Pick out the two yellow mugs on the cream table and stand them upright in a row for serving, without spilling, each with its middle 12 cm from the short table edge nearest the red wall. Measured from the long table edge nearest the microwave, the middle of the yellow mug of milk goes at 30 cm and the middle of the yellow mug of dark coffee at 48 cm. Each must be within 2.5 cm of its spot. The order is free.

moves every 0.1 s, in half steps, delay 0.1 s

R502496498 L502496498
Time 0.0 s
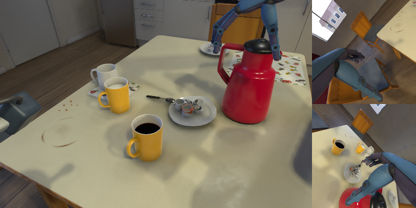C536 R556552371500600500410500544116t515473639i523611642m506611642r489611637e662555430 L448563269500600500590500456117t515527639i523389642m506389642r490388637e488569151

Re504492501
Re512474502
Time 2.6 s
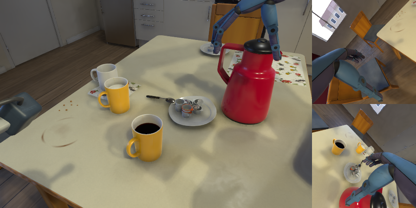C536 R556552371500600500410500544116t515473639i523611642m506611642r489611637e680517428 L448563269500600500590500456117t515527639i523389642m506389642r490388637e488569152

Re503470492
Re503470492
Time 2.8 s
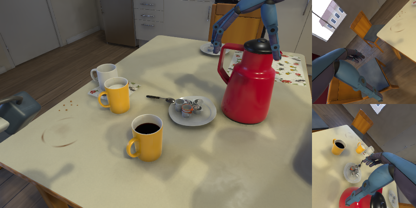C536 R556552371500600500410500544116t515473639i523611642m506611642r489612637e681512427 L448563269500600500590500456117t515527639i523389642m506389642r490388637e488569152

Re503470492
Re503466490
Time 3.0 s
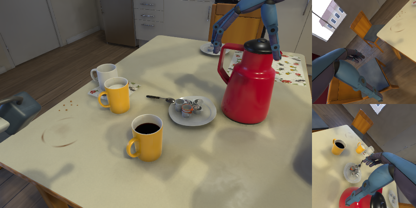C536 R556552371500600500410500544116t515473639i523611642m506611642r489612637e682509426 L448563269500600500590500456117t515527639i523389642m506389642r490388637e488569152

Re503466490
Re503468490
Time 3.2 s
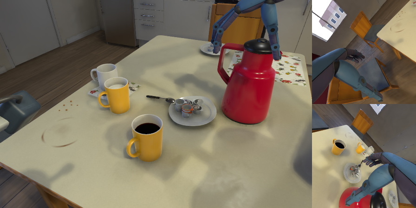C536 R556552371500600500410500544116t515473639i523611642m506611642r489612637e683505425 L448563269500600500590500456117t515527639i523389642m506389642r490388637e488569152

Re504464488
Re502462486
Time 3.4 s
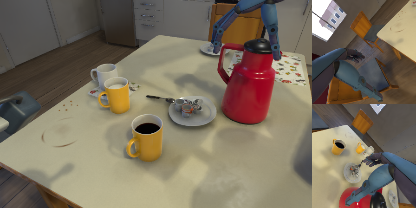C536 R556552371500600499410500544116t515473639i523611642m506611642r489612637e684504424 L448563269500600500590500456117t515527639i523389642m506389642r490388637e488569152

Re502462486
Re502462486
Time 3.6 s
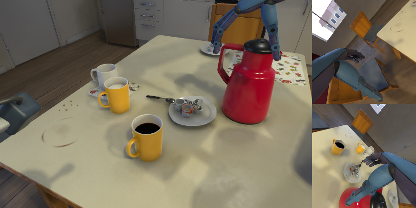C536 R556552371500600500410500544116t515473639i523611642m506611642r489612637e685498422 L448563269500600500590500456117t515527639i523389642m506389642r490388637e488569152

R502496498
hold
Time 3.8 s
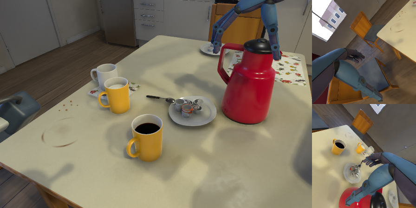C536 R556552370500600500410500544116t515473639i523611642m506611642r489612637e686495421 L448563269500600500590500456117t515527639i523389642m506389642r490388637e488569152

hold
hold
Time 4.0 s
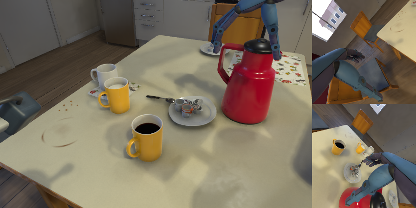C536 R556552371500600500410500544116t515473639i523611642m506611642r489612637e686495421 L448563269500600500590500456117t515527639i523389642m506389642r490388637e488569152

hold
R490500503500504500500t500502501i500497500m500497500r500497500
R476504511500508500500t500506502i500494500m500494500r500494500e467504508
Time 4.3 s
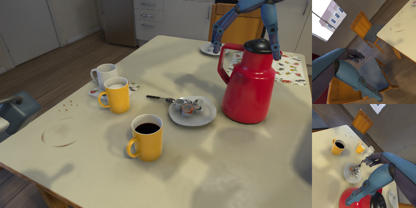C536 R556552371500600500410500544116t515473639i523611642m506611642r489611637e685495421 L448563269500600500590500456117t515527639i523389642m506389642r490388637e488569152

R455508522500514500500t500509502i500491500m500491500r500491500e446514513
R439512534498520500500t500509502i500490500m500490500r500490500e428516512
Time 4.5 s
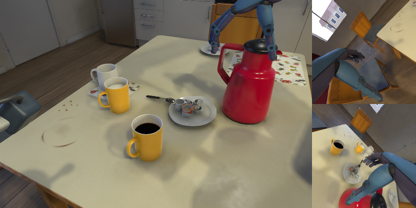C536 R552553373500600499412500548114t515477640i523606642m506607642r490607637e680496422 L448562269500600500590500456117t515527639i523389642m506389642r490388637e488569152

R430518537496528497500t500509501i500489500m500489500r500489500e418506509
R428516539496534497500t500507503i500489500m500489500r500489500
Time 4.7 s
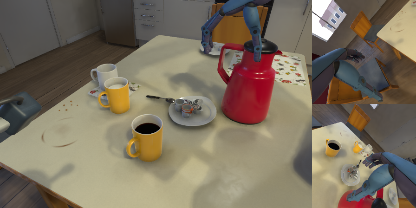C536 R545555377501600498417502555102t515483641i523599642m506600642r490600637e672497423 L448563269500600500590500456117t515527639i523389642m506389642r490388637e488569152

R428516539496536499500t500511500i500489500m500489500r500489500
R426514538498536500500i500490500m500489500r500489500
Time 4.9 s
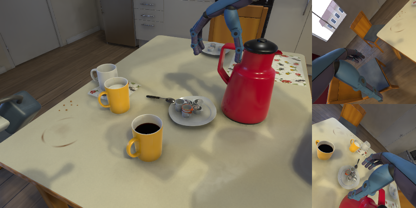C536 R537557381502600496425504566090t515487643i523592642m506593642r490593637e663495423 L448563269500600500590500456117t515527639i523389642m506389642r490388637e488569152

R428516539498536500500i500495500m500495500r500495500e413476486
R428516539496536499500t500504500i500495500m500495500r500495500e412476482
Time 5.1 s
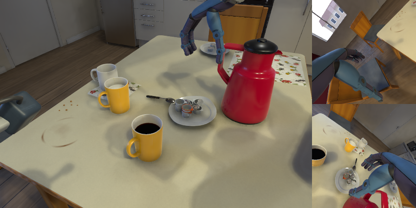C536 R529559386502600494434505575076t515495642i523586642m506586642r490586637e655493422 L448563269500600500590500456117t515527639i523389642m506389642r490388637e488569152

R428516539496536497500t500507499i500496500m500496500r500497500e412482482
R428516539498536498500t500504500i500499500m500499500r500497500e408488479
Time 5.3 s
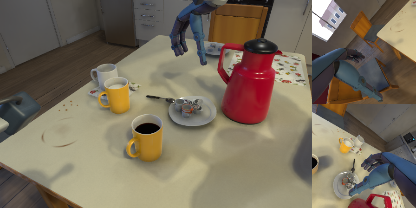C536 R521561390502600492445508583075t515495643i523584642m506584642r490584637e646490420 L448563269500600500590500456117t515527639i523389642m506389642r490388637e488569152

R428518539498536500500t500505501i500494499m500496499e410492478
R428516539496536499500t500500499i500499500m500499500e410498478
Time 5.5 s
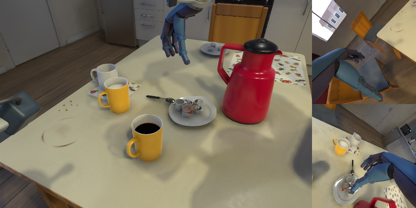C536 R513564394502600490457509590069t515498643i523582642m506583642r490583637e637489418 L448563269500600500590500456117t515527639i523389642m506389642r490388637e488569152

R428514539496536499500t500500499e408502476
R430516541498538500500e407508473
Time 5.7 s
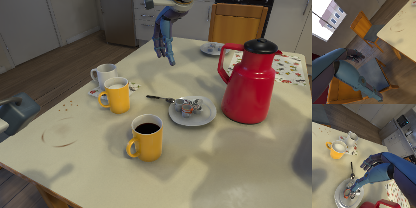C536 R505566399501599488470512595066t515499643i523580642m506581642r490583637e628489415 L448563269500600500590500456117t515527639i523389642m506389642r490388637e488568151

R430518541498538498500t500502500i500501500e407514471
R428518539496536497500e407520469
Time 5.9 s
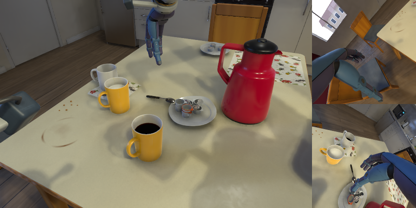C536 R497568403500599487484513598068t515499643i523581642m506581642r490583637e619490412 L448563269500600500590500456117t515527639i523389642m506389642r490388637e488569151

R428518539496534499500e408520465
R430520539498534500500
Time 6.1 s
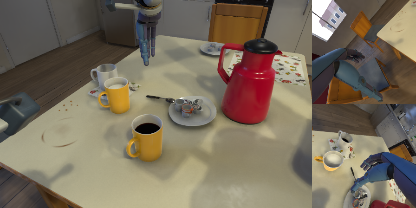C536 R489570407499599485497515599065t515501643i523581642m506581642r490583637e609492409 L448563269500600500590500456117t515527639i523389642m506389642r490388637e488569152

R430520539498528500500
R434526538498522500500
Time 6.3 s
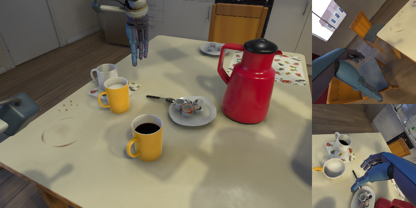C536 R481573412498599484510517598065t515502643i523581642m506581642r490583637e600495405 L448563269500600500590500456117t515527639i523389642m506389642r490388637e488569151

R441532534500514500500e424542465
R452534528502508500500e436540469
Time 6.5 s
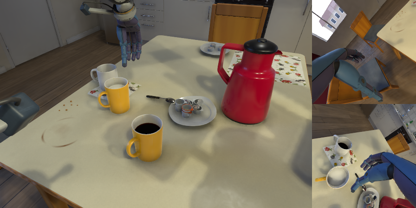C536 R473576416497598483517518597065t515502643i523581642m506581642r490583637e593499402 L448563269500600500590500456117t515527639i523389642m506389642r490388637e488569151

R472526516e454534480
R491518507e477524491
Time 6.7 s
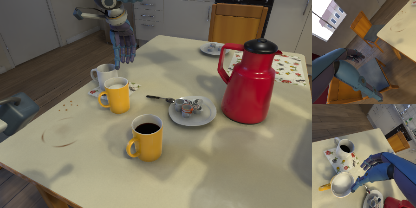C536 R468580419497599483519517597065t515502643i523581642m506581642r490583637e589502400 L448563269500600500590500456117t515527639i523389642m506389642r490388637e488568151

R500506502e487514494
Re489508494
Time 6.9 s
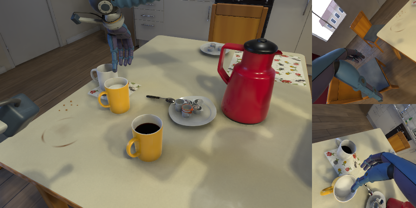C536 R468582419497599483519517597065t515502643i523581642m506581642r490583637e588503400 L448563269500600500590500456117t515527639i523389642m506389642r490388637e488569151

hold
hold
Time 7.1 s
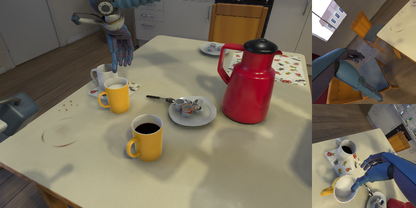C536 R468582419497599484519517597065t515502643i523581642m506581642r490583637e588503400 L448563269500600500590500456117t515527639i523389642m506389642r490388637e488568151

hold
R502498500
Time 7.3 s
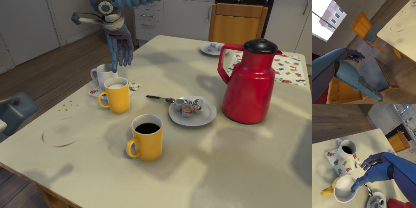C536 R468582419497599484519517597065t515502643i523581642m506581642r490583637e588503400 L448563269500600500590500456117t515527639i523389642m506389642r490388637e488569151

R504494501
hold
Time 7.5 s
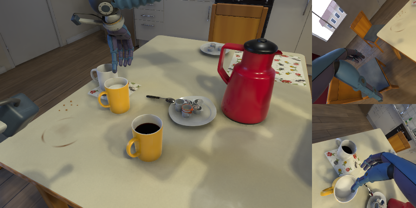C536 R467582419497599484519517597065t515502643i523581642m506581642r490583637e588503400 L448563269500600500590500456117t515527639i523389642m506389642r490388637e488568151

hold
hold
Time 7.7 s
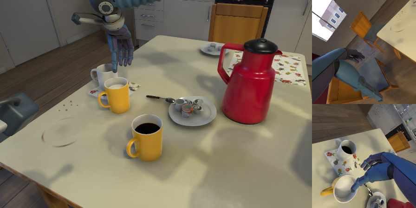C536 R468582419497599484519517597065t515502643i523581642m506581642r490583637e588503400 L448563269500600500590500456117t515527639i523389642m506389642r490388637e488568151

R505498511
R507502523
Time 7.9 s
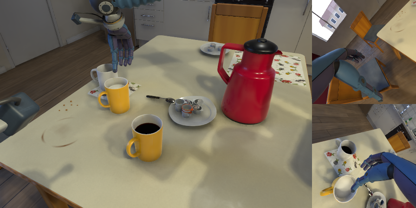C536 R468582419497599484519517597065t515502643i523581642m506581642r490583637e588503400 L448563269500600500590500456117t515527639i523389642m506389642r490388637e488568151

R510512544
R513524556
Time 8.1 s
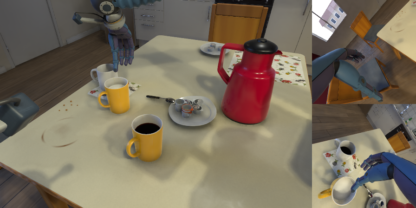C536 R468583423497599484519517597065t515502643i523581642m506581642r490583637e589504401 L448563269500600500590500456117t515527639i523389642m506389642r490388637e488568151

R513536554e495532505
R511546540e492534503
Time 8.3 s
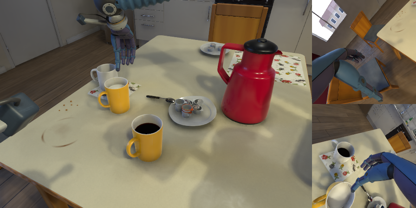C536 R469586429497599483519517597065t515502643i523581642m506581642r490583637e590507402 L448563269500600500590500456117t515527639i523389642m506389642r490388637e488568151

R507560519500500502500e485544504
R505578507e481554504
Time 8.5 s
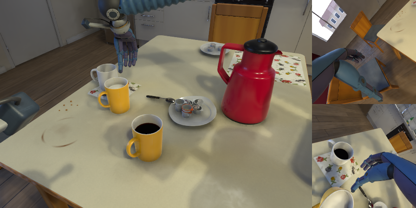C536 R470592433497599483519517597065t515502643i523581642m506581642r490583637e589511403 L448563269500600500590500456117t515527639i523389642m506389642r490388637e488569151

R500576500e483562504 Le499500504
R502568498e483564504
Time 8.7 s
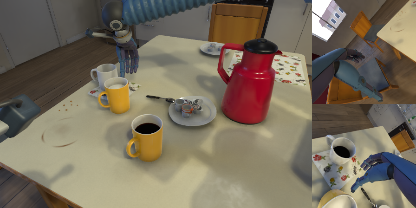C536 R470601433497598483519517597065t515502643i523581642m506581642r490583637e589516404 L448563269500600500590500456117t515527639i523389642m506389642r490388637e488569151

R504556499500500500500
R502534500
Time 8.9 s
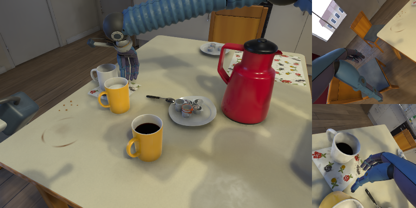C536 R470609433497598483519517597065t515502643i523581642m506581642r490583637e588521405 L448563269500600500590500456117t515527639i523389642m506389642r490388637e488568151

R502520498
R502514498
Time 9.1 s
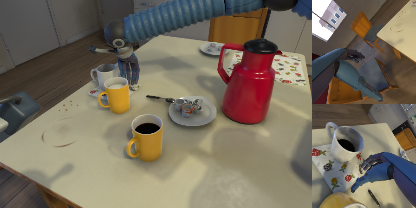C536 R470612433497598483519517597065t515502643i523581642m506581642r490583637e588523405 L448563269500600500590500456117t515527639i523389642m506389642r490388637e488568151

R502506498
hold
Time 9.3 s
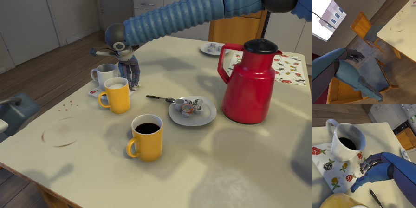C536 R470614433497598483519517597065t515502643i523581642m506581642r490583637e588523405 L448563269500600500590500456117t515527639i523389642m506389642r490388637e488568151

hold
hold
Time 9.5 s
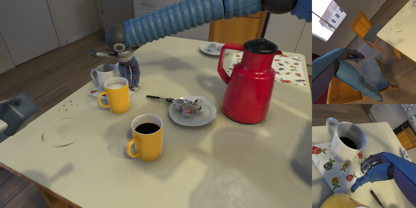C536 R470614433497598483519517597065t515502643i523581642m506581642r490583637e588523405 L448563269500600500590500456117t515527639i523389642m506389642r490388637e488568151

R502496500
hold
hold
